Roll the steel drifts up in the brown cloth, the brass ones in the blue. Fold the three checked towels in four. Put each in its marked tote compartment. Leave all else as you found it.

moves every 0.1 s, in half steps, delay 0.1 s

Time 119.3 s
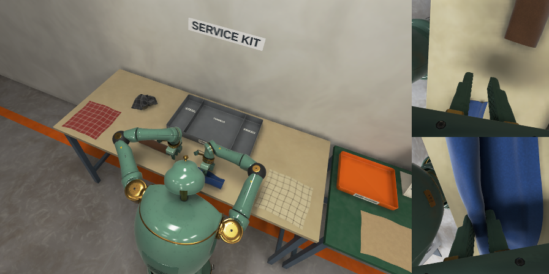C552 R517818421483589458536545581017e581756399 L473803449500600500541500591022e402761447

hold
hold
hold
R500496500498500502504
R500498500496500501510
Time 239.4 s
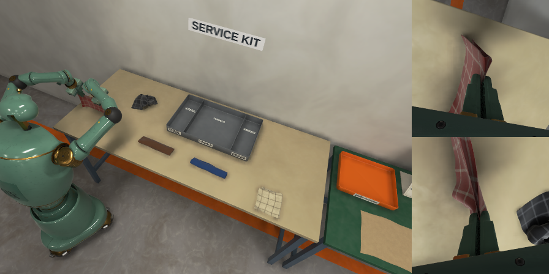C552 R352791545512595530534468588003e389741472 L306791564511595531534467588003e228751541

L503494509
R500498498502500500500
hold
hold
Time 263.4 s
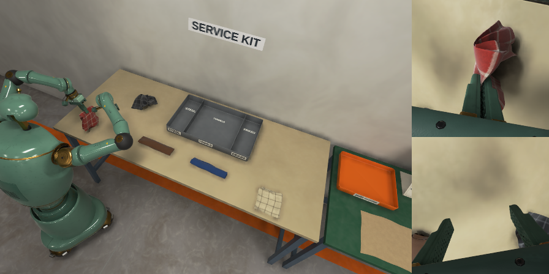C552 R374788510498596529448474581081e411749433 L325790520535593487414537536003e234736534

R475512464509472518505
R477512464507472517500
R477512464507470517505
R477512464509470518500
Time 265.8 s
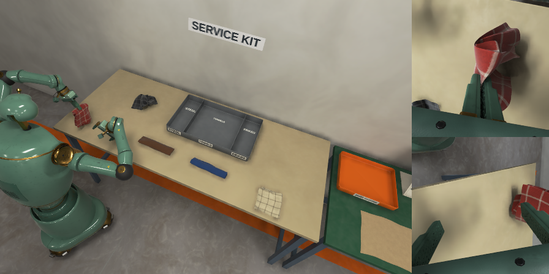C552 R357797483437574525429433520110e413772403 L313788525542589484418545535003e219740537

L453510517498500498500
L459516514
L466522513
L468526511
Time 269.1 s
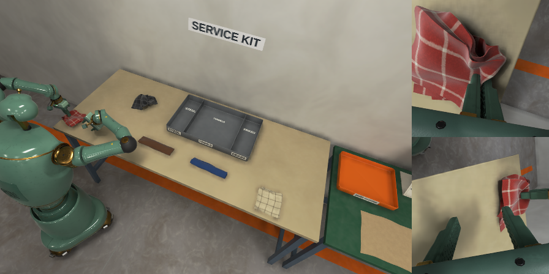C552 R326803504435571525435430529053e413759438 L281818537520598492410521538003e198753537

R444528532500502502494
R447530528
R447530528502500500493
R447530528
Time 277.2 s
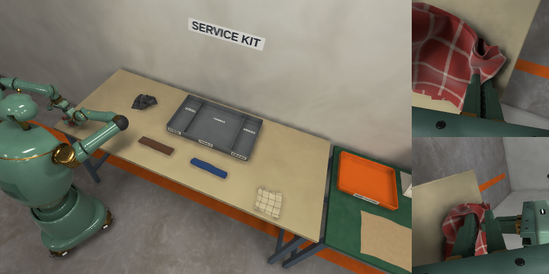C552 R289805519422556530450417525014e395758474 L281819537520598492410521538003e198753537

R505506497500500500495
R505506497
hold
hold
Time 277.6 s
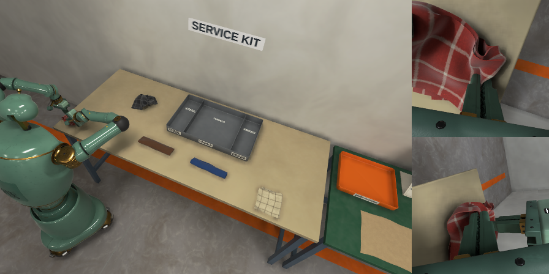C552 R290806518422555530450417525002e396759473 L281819537520598492410521538003e198753537

hold
hold
R506488499502500502500 L502484498501500504500
R512478500501500504500 L506468499503500509500
R516472499501500504500 L508460499504500511500
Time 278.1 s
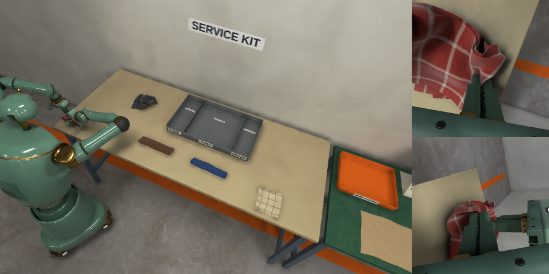C552 R291805518422554530451416524002e397759472 L281816537518598493409519538003e199752537

R516472501503500505500 L508462501505500509500
R514472502503500507500 L506464501503500509500
R516472502501500506500 L506462499502500511500
R518468501501500504500 L510458500506500513500
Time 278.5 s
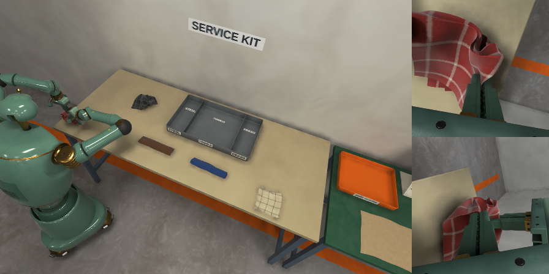C552 R294799519420551531454414523002e400760468 L282808538511599496408512538003e204745536

R518464499 L510456500508500515500
R518464501502500502500 L510456502507500517500
R516464502 L510454502505500517500
R518464501501500504500 L510454502505500517500
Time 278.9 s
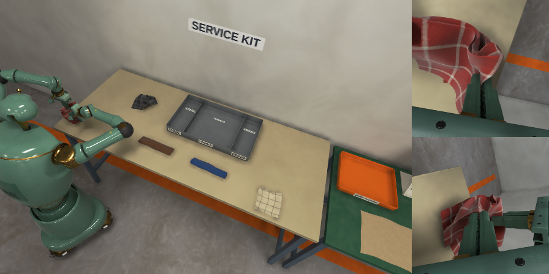C552 R299792519419549531456413522002e403761464 L285799538499600500408499539003e212736534

R518464501e509498483 L510454502507500517500
R518464501e509492483 L510454500507500517500
R518466501502500502500e506496485 L512458500507500517500
R525482498 L519478497506500515500
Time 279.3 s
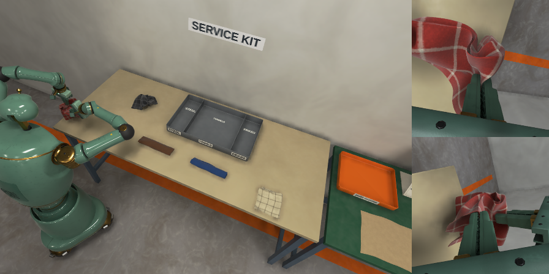C552 R303784519418547532458412522002e405761460 L287789538487599505409486538003e221727529

R531502495 L528498492506500513500
R533510493 L532508493506500513500
R534510491 L532508493504500511500
R532510491 L532508491504500511500
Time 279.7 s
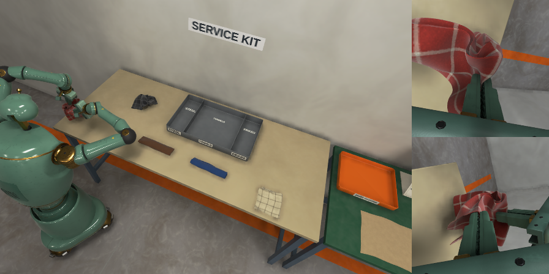C552 R310784518417547532458412521002e409764455 L293789537476597509411475537003e233723526

R530508493 L530508491505500509500
R519506495 L517504493503500507500
L505500497502500502500
hold
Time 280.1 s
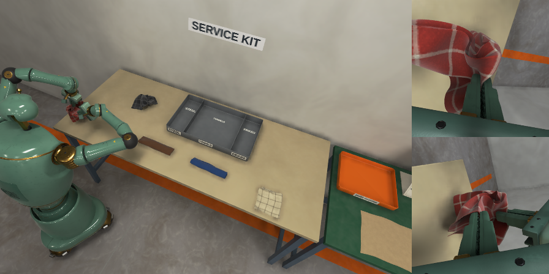C552 R315786517417547532458412521002e411767449 L298790536471595511412469537003e243723523

R498498500
hold
hold
hold
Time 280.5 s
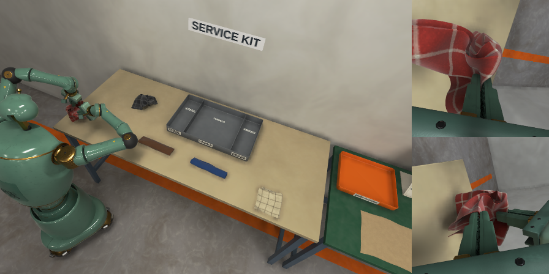C552 R315786517418547532458412521002e411767449 L298790536471595511412469537003e243723523

hold
hold
hold
hold
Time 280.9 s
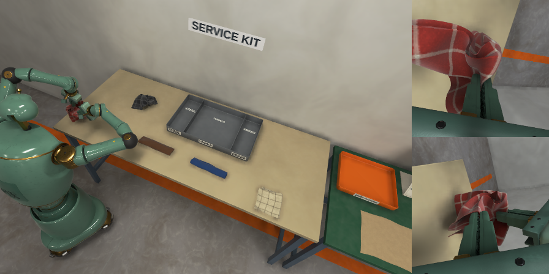C552 R315786517418547532458412521002e411767449 L298790536471595511412469537003e243723523

hold
hold
hold
hold
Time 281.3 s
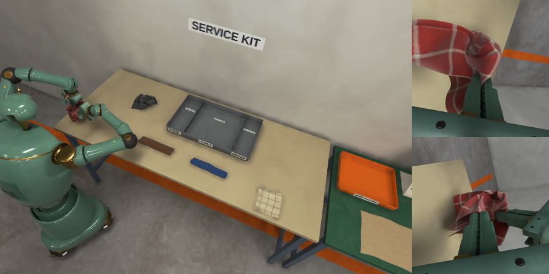C552 R315786517418547532458412521002e411767449 L298790536471595511412469537003e243723523

hold
hold
hold
hold
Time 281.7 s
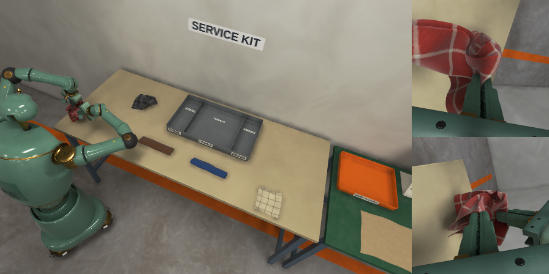C552 R315786517418547532458412521002e411767449 L298790536471595511412469537003e243723523

hold
hold
hold
L498498500499500496515
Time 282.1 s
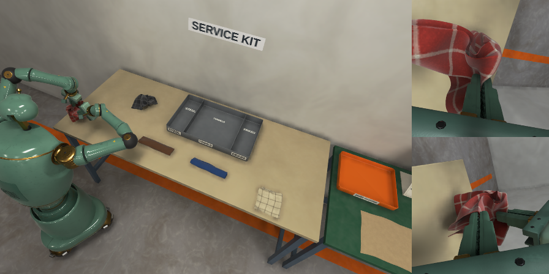C552 R315786517418547532458412521002e411767449 L298790536471595511412469537003e243723523

L496496501497500493533
L496496501497500491500
R500498498498500500500 L494496499495502491505
R509490497490504496500 L486484502494512487500
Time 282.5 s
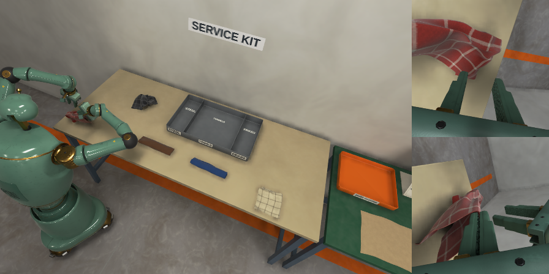C552 R315786517418547532458412522002e411767449 L297790536476597509411474537041e240724524

R515480496483508493500 L477470506491522482504
R517476493481510491500 L470464507489528482500
R519476493481510491500 L470464507489528482505
R521476495479510491500 L473464506489528482500
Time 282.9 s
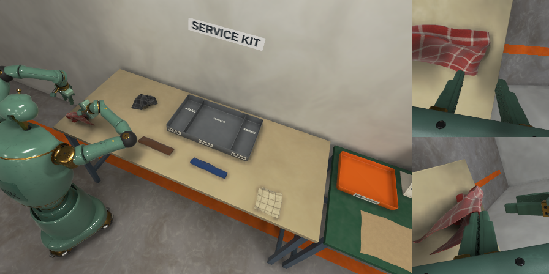C552 R318782516422554531456417534002e411762448 L292783538490599505416488553050e228725528

R519476495479510491500 L473466506491528482500
R512474498479516491500 L477482504493528481500
R510470500477520490500e486454502 L481498503497528479503
R508468503475522490500 L482504501499530478500
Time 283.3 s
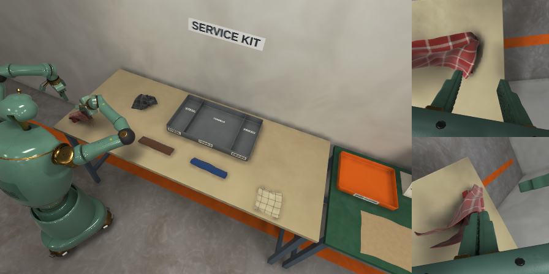C552 R322777515429564529455427552002e410756448 L287778539505600500429504570053e214730530

R508468503475524492500 L482504501499530478500
R508470501475524492500 L484504501499530478500
R508470501475524492500 L484504501499530478504
R508468501477522492500 L482504501499530478500
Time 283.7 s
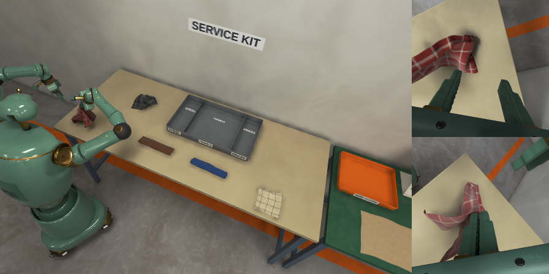C552 R324770516438573527462441572002e406746449 L284779540522597497449515585057e202740533

R508468501477522490500 L482504499498530477500
R508468499475524490500 L482502499498530477500
R508470499475524492500 L482502499499528478503
R508468499475522492500 L482502499499528478500
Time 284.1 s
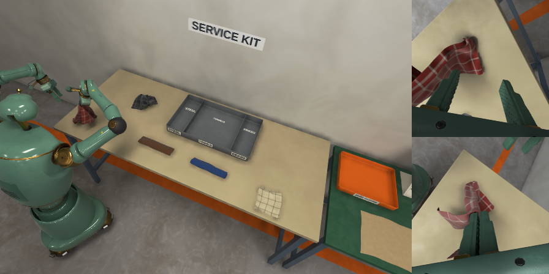C552 R326763516447582523474458587002e401738451 L280780540537592489473522594060e192750534

R508470501477522492500 L482504499499528478500
R506476501481524491500 L488508498502524474500
R506482501485524492500 L496512497506520475500
R506486503487524492500 L499512496508518475500
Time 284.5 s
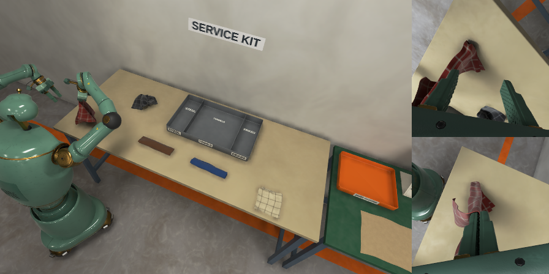C552 R327757517456588518488474596002e395730453 L277781540551584482495524597060e184759532

R506486503487526494500 L499512494506516473500
R504486501487526494500e485486506 L499514496506516473500
R504486501487524492500e484488510 L499514496506516473500
R504486501487524492500e482488511 L499512496506516473500
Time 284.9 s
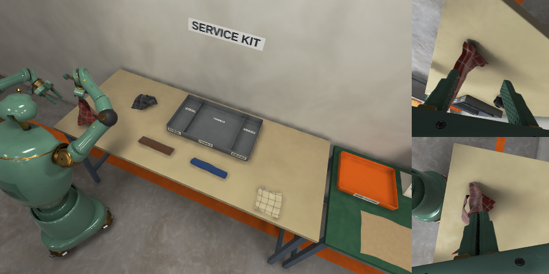C552 R329755517463591516505485599002e391726454 L277784539565573479512517598060e178768529

R504486501487524492500e484492514 L499512494508516473500
R504486501487524494500e482490513 L499512494508516475500
R504486501487526494500e482490513 L497512495506516475500
R504486501487526492500e481492515 L497512493506518473500
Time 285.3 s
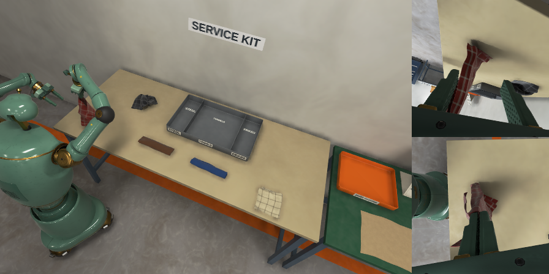C552 R330752518470595513523494597002e388724457 L276787538575561474527508596060e172774525

R504486501487522492500 L497510493506516475500
R502492500492514497500 L498506498504510485500
hold
hold
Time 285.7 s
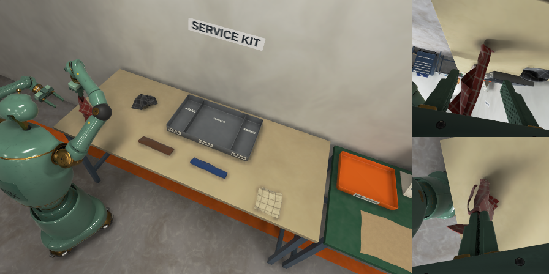C552 R330750518476596510536500593002e384722459 L276789538581550469536500593060e169779522

R500498498
hold
hold
hold
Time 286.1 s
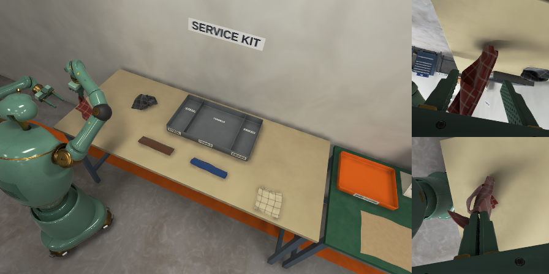C552 R330750518475596510536500593002e384722459 L276789538581550469536500593060e169779522

hold
hold
hold
hold
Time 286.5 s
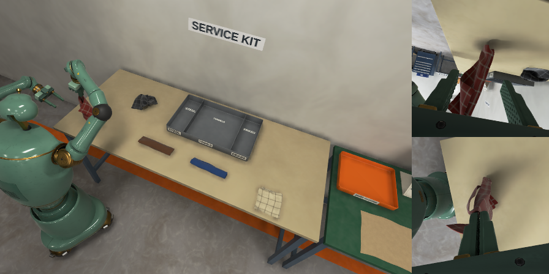C552 R330750518475596510536500593002e384722459 L276789538581550469536500593060e169779522

hold
hold
hold
hold
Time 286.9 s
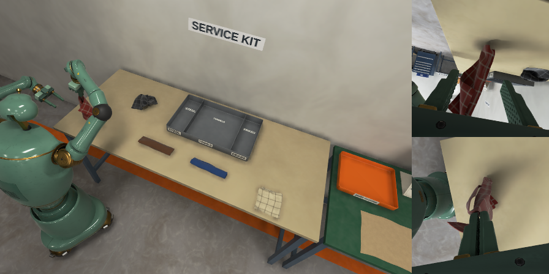C552 R330750518475596510536500593002e384722459 L276789538581550469536500593060e169779522

hold
hold
hold
hold
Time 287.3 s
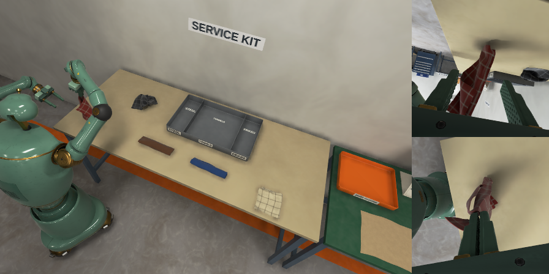C552 R330750518475596510536500593002e384722459 L276789538581550469536500593060e169779522

hold
hold
hold
hold
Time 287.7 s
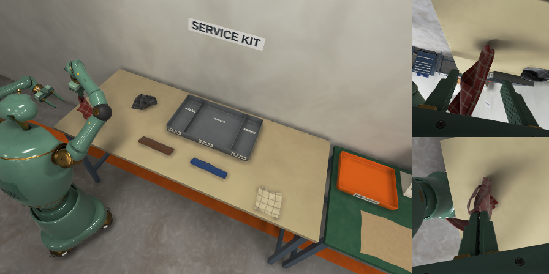C552 R330750518475596510536500593002e384722459 L276789538581550469536500593060e169779522

hold
hold
hold
hold
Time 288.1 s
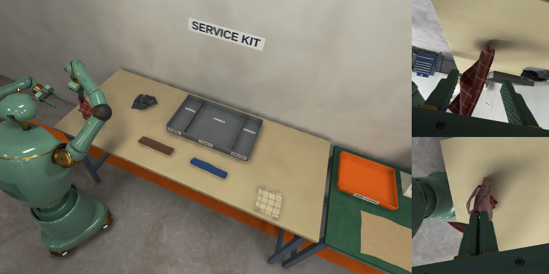C552 R330750518475596510536500593002e384722459 L276789538581550469536500593060e169779522

hold
hold
hold
hold
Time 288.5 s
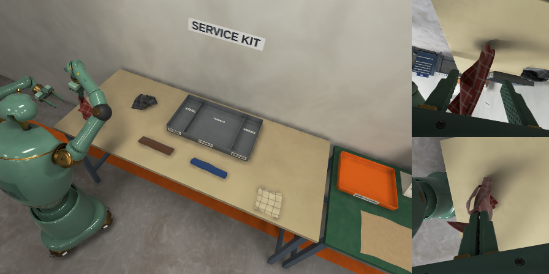C552 R330750518475596510536500593002e384722459 L276789538581550469536500593060e169779522

hold
hold
hold
hold
